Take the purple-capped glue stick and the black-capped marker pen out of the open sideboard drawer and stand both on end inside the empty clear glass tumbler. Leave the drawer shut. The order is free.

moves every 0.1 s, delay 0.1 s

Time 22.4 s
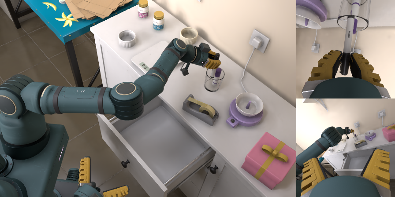C553 R475691332551507586581532450087e407616276 L571732469586547519478502598017e486693389

L500528500
L499520500
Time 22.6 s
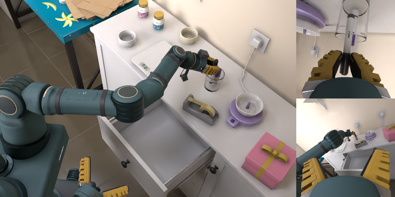C553 R475691332551507586581532450087e407616276 L571739469586547519478502598017e487696390

L500513500
L500507500
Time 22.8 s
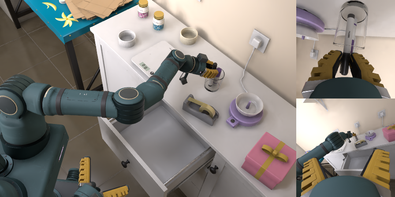C553 R475691332550507586581532450087e407616276 L571743469586547519478502598017e487698390

hold
hold
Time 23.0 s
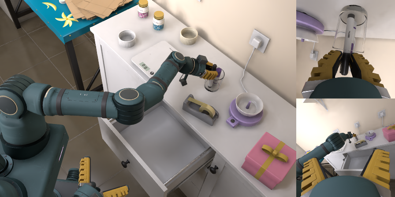C553 R475691332550507586581532450087e407616276 L571744469586547519478502598017e487698390

R503510503500500500460 L500501500499500501537
R506523506499500500460
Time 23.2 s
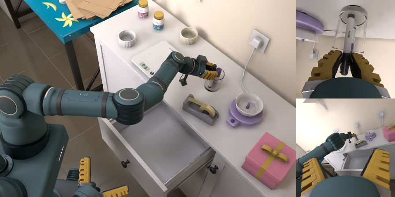C553 R475691332551507586581532450087e409617276 L571744469586547519478502598017e487698390

R509538510497500500460 L501501500500500500500
R511549513494500501500
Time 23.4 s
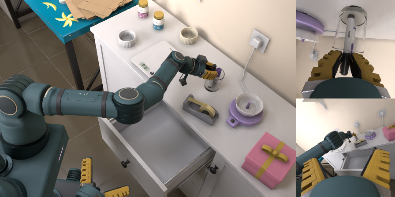C553 R477697334550508586581531450087e418621275 L571744469586548518478503597022e487698391

R510556516490500502500
R508558517487501502460 L500499500
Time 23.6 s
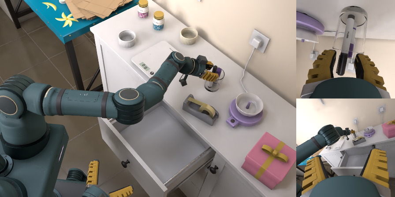C553 R479709337550513586581529448062e431627275 L571744469586547518478502598052e487698390

R505559519485501502460
R504561521484500502460
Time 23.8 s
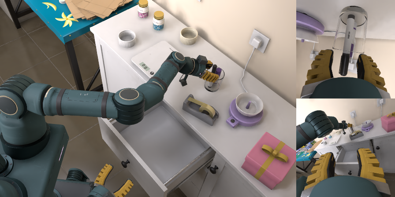C553 R481721340551521584580525445049e441633278 L571744469586547519478502597052e487698390

R503561522484500502460
R502560522484501502460 L499499500
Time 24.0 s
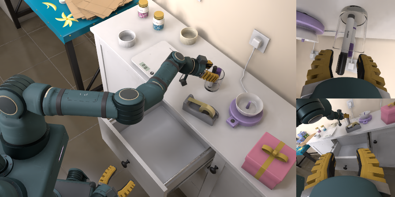C553 R482734345550531581580519443031e451640283 L571744469586547518478502597052e487698390

R501559523485501502500 L494493498
R502560523484501502500 L486487497e498494487
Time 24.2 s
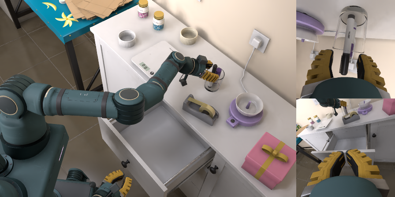C553 R482747350550541576579514441000e460648291 L570744469586547518478502597052e487697389

R503559523484501502500 L475482496
R503558523485500502500 L465480496500500501500
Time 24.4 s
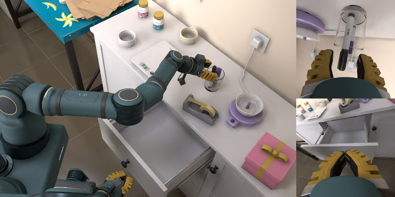C553 R482760355550550571579508439000e467657301 L566741468586547518478502598052e486695386

R503558524488500502500 L456479500499500506500
R504556524492501501500 L453483506498500512500e497476495
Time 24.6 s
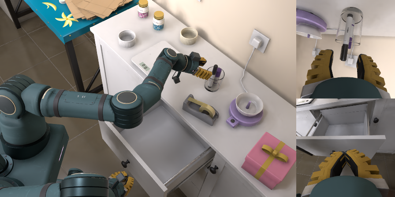C553 R483773360549558566579503439000e472666311 L558736467586548518478502597052e485690382

R505551524 L451485513497500515500e498477503
R507543522 L451487517496500517500e499479510
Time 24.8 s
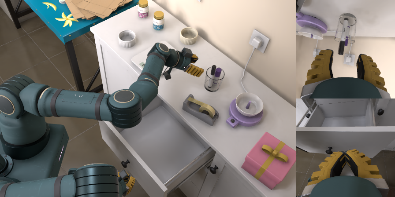C553 R484785365549561563579500439000e475676319 L548732469581557518478502597052e484685382

R511526518499500500500 L455489517496500516500
R514513516 L459490516497500514500
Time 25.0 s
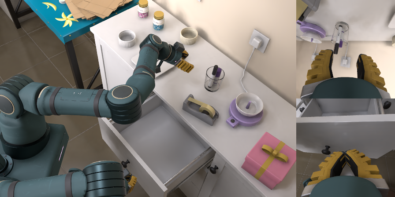C553 R486793370549561562579500438000e476683322 L538730473573566516477502597052e484681384

R518504516 L468492513498500509500
R522501518 L478495510499500505500
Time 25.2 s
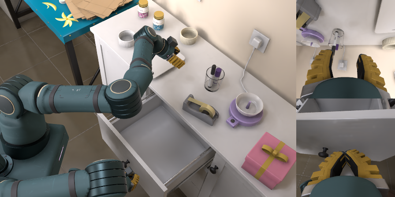C553 R489795373549562562579500438000e476684324 L529728476567572515477502597052e484678386

R529500523 L489498506
R540499531 Le501503502
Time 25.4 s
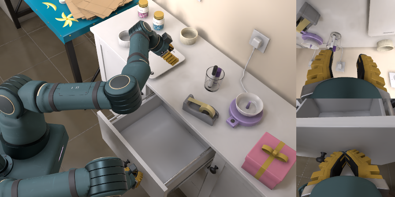C553 R492795376548562562579500438000e475684326 L525726477566574514477502597052e484677388

R550499539
R553499541
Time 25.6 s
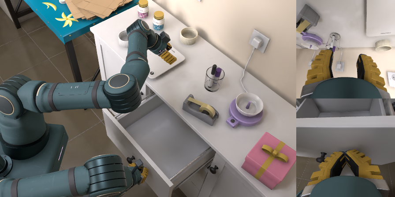C553 R501795383548562562579500438000e475685329 L525727478566574514477502597052e484678388

R555499543
R555499543
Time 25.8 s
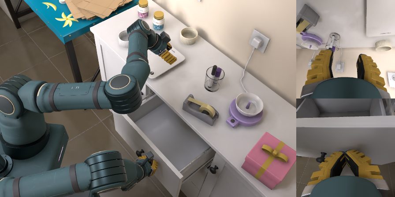C553 R512796392548562562579500438000e475688333 L525726477566574514477502597052e484678387

R554499542
R552499541
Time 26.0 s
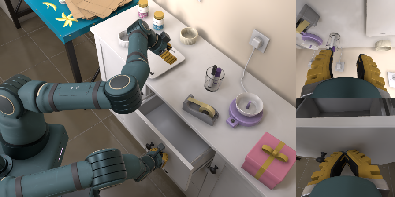C553 R523796401548562561579500438000e474694336 L525726477566574514477502597052e484678387

R546499537
R538499531
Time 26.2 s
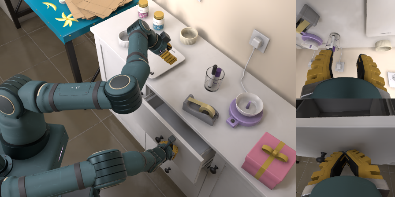C553 R533796409548562561579500438000e473703338 L525727477566574514477502597052e484678387

R528499522
R520499516
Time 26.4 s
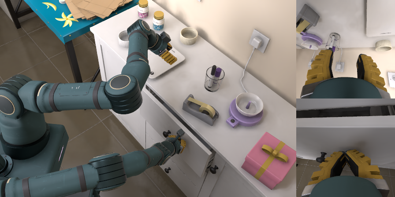C553 R540796414548562561579500438000e473711339 L525727477565574514477502597052e484678387

R514498512
R512499510
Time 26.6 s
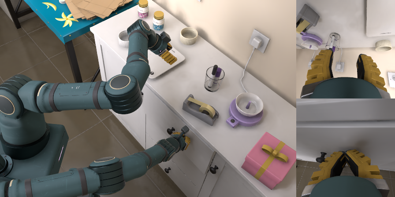C553 R543795417549562561579500438000e472716339 L525727477565574514477502597052e484678387

hold
hold
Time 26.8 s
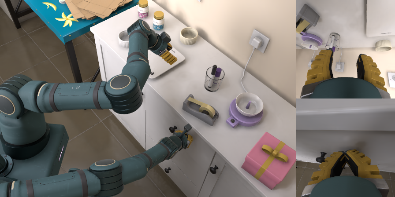C553 R545795419549562562578500438000e471719339 L525727477565574514477502597052e484678387

hold
hold
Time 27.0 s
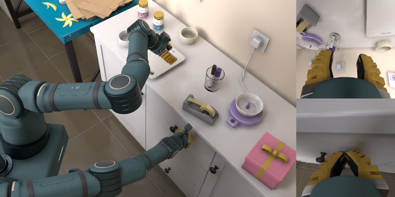C553 R545795419549562562578500438000e471719339 L525727477565574514477502597052e484678387

hold
hold
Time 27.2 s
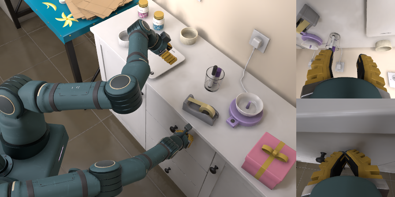C553 R545795419549562562578500438000e471719339 L525727477565574514477502597052e484678387

hold
hold
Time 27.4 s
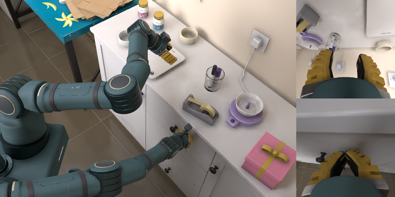C553 R545795419549562562578500438000e471719339 L525727477565574514477502597052e484678387

hold
hold
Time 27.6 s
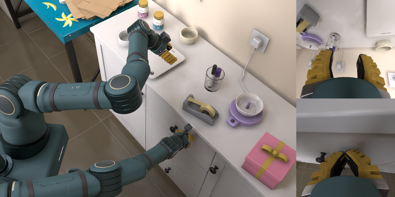C553 R545795419549562562578500438000e471719339 L525727477565574514477502597052e484678387

hold
hold
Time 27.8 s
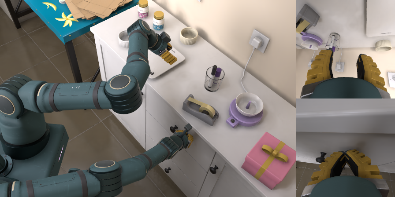C553 R545795419549562562578500438000e471719339 L525727477565574514477502597052e484678387

R492496497500500500540
R483493489500500500540
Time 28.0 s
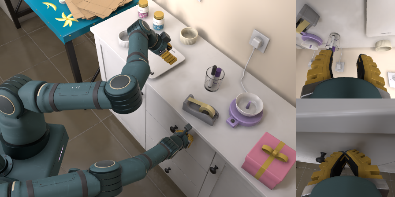C553 R545795418549562562578500438000e471716339 L525727477565574514477502597052e484678388

R473489478500500500540
R466487470500500501540e504441498 Le500500500
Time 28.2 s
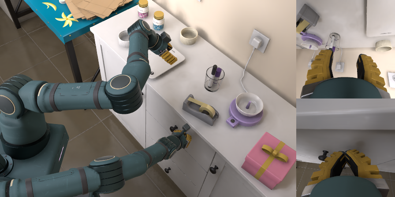C553 R540794416549562562578500438000e473704341 L525727478565574514477502597052e484678388

R465485468500500501540e501447495
R464485469499500500518e499453492
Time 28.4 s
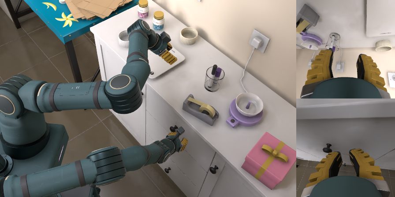C553 R533790409549562562578500438045e473692340 L525727478565574514477502597052e484678388

R471487476e499468493
R479491484e498477494
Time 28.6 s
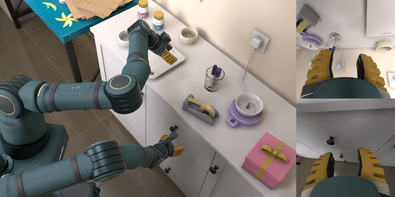C553 R526787403549562561578499438052e473684338 L525727478565574514477502597052e484678388

R488496491e499489497
Re500497499
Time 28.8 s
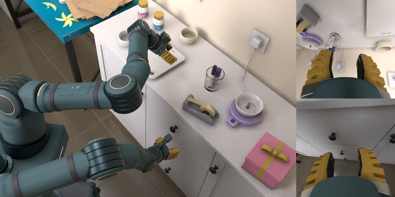C553 R522785400549562561578499438052e472681338 L525727477565574514477502597052e484678388

hold
hold
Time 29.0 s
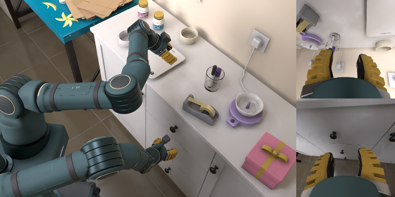C553 R522785400549562561578499438052e472681337 L525727478565574514477502597052e484678388

hold
hold
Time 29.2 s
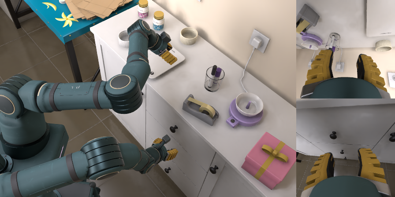C553 R522785399549562561578499438052e472681337 L525727478565574514477502597052e484678388

hold
hold
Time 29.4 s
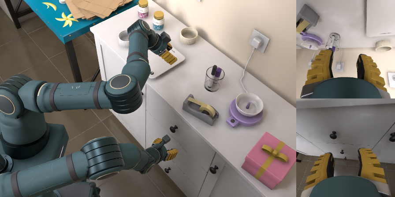C553 R522785400549562561578499438052e472681337 L525727478565574514477502597052e484678388

hold
hold
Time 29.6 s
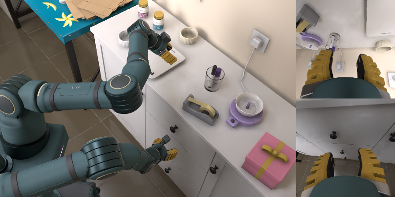C553 R522785400549562561578499438052e472681337 L525727478565574514477502597052e484678388

hold
hold
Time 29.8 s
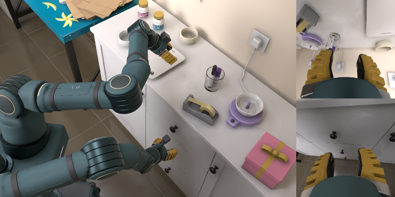C553 R522785400549562561578499438052e472681337 L525727478565574514477502597052e484678388

hold
hold
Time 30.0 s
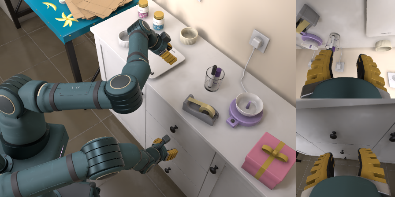C553 R522785400549562561578499438052e472681337 L525727478565574514477502597052e484678388

hold
hold
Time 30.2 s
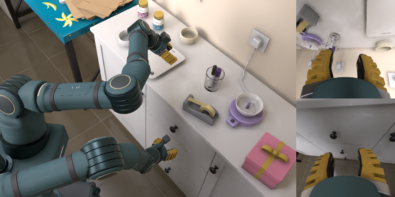C553 R522785400549562561578499438052e472681337 L525727478565574514477502597052e484678388

hold
hold
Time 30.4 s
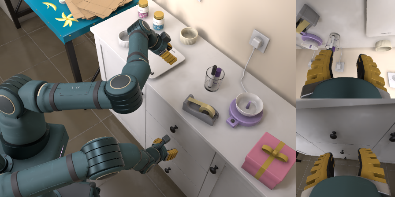C553 R522785400549562561578499438052e472681337 L525727478565574514477502597052e484678388

hold
hold
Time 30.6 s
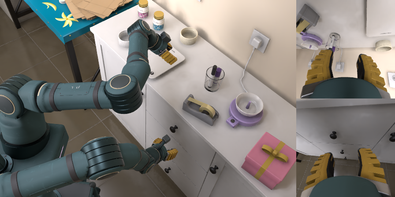C553 R522785400549562561578499438052e472681337 L525727478565574514477502597052e484678388

hold
hold
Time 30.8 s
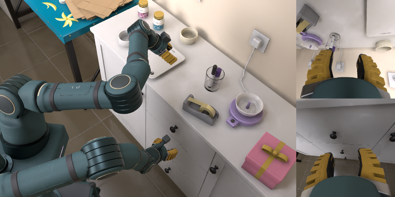C553 R522785400549562561578499438052e472681337 L525727478565574514477502597052e484678388

done
